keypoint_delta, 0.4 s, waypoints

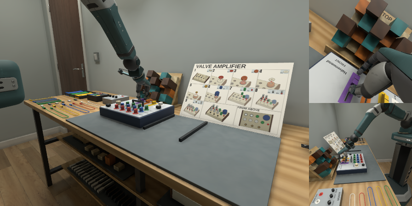R -70 186 897, -13 98 15, 64 -4 77, 19, tips 15 22 125, 15 70 126, 6 43 69. Base. Camera 266, 0 23 97, 100 1 0

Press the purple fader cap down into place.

R500492500503500504497500497t500502500i500500500m500500503 B500500500
